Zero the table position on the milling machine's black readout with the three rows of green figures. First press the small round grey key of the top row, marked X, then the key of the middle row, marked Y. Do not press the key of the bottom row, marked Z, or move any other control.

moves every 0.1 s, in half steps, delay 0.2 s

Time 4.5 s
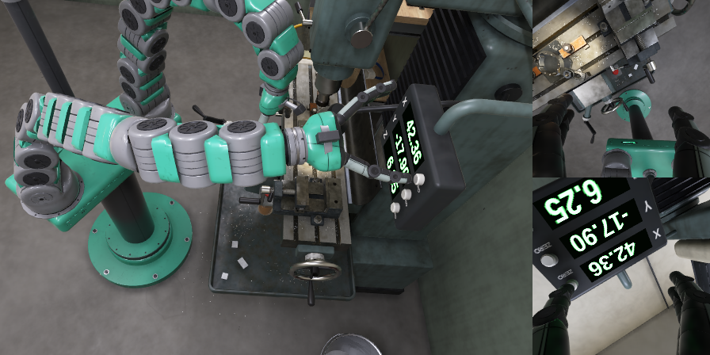C558 R563611341598491516481459589126t500425646i512574647m488574647e442642356 L521692409500600500443500418126t500575645i512426647m488426647e470616445

R486500502
R476512500
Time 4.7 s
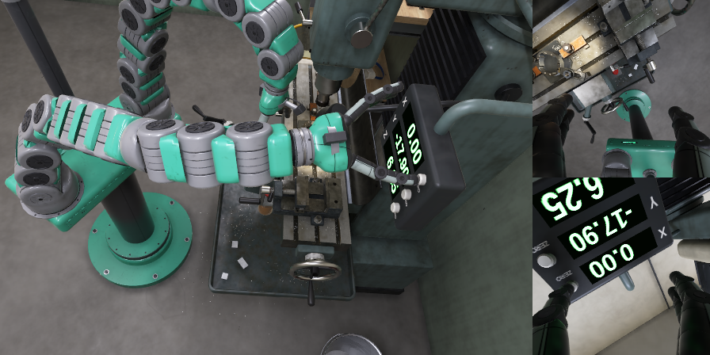C558 R564611341598490515482459589126t500424645i512574647m488574647e445644357 L521692409500600500443500418126t500575645i512426647m488426647e470616445

R471530499
R480544499
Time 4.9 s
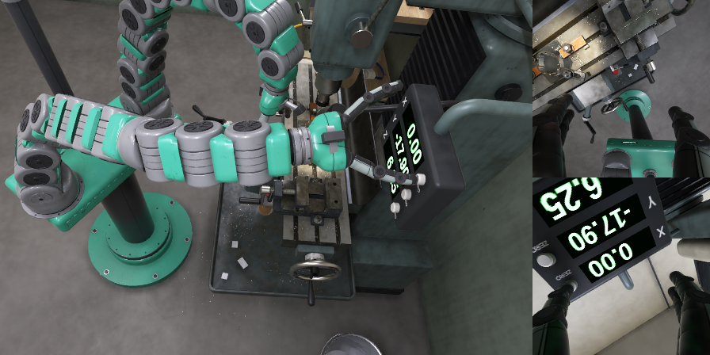C558 R563610341598490515482459589126t500424645i512574647m488574647e443643357 L521692409500600500443500418126t500575645i512426647m488426647e470616445

R497554507
R514548502
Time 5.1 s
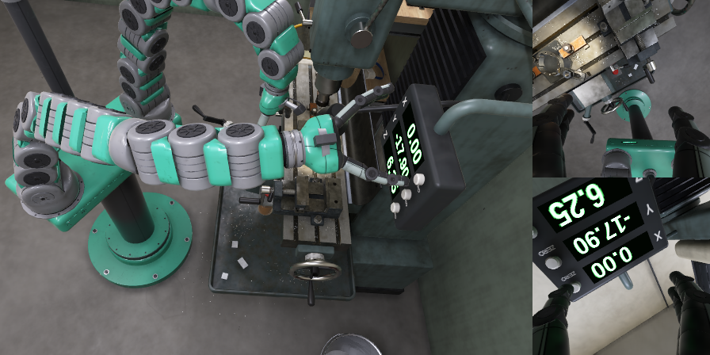C558 R560613340598489516481459589126t500425645i512574647m488574647e438642354 L521692409500600500443500418126t500575645i512426647m488426647e470616445

R526530500
R528512499
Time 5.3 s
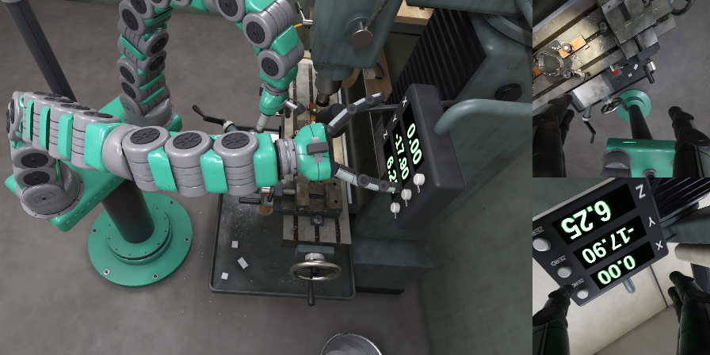C558 R560619341598489516481459589126t500425645i512574647m488574647e434643352 L521692409500600500443500418126t500575645i512426647m488426647e470616445

R522504500
R510498500
